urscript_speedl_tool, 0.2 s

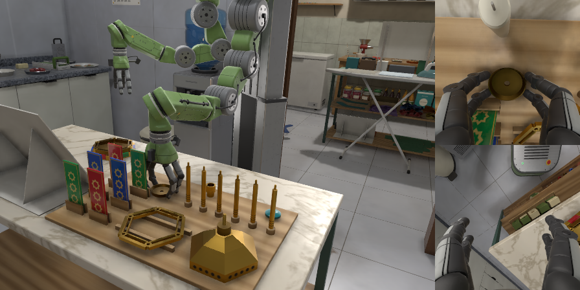R -431 313 1535, 0 100 0, 43 0 -90, 126, tips 18 -74 147, 18 74 147, -18 74 147, -18 -74 147. L -149 469 871, 0 100 0, 88 0 -48, 58, tips 18 36 147, 18 -37 147, -18 -38 147, -18 38 147. Base. Camera 1315, 1 35 94, 100 -3 0

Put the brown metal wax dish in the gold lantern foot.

speedl(in_tool([0.000, 0.000, 0.000, 0.00, 0.00, 0.00]), a=5) # right
rq_move(0) # right
set_thumb([0.000, 0.000, 0.000]) # right
set_index([0.000, 0.000, 0.000]) # right
set_middle([0.000, 0.000, 0.000]) # right
set_ring([0.000, 0.000, 0.000]) # right
speedl(in_tool([0.000, 0.000, 0.000, 0.00, 0.00, 0.00]), a=5) # left
rq_move(179) # left
set_thumb([0.000, -0.036, -0.012]) # left
set_index([0.000, 0.055, -0.015]) # left
set_middle([0.000, 0.058, -0.015]) # left
set_ring([0.000, -0.058, -0.015]) # left
set_base([0.000, 0.000, 0.00])
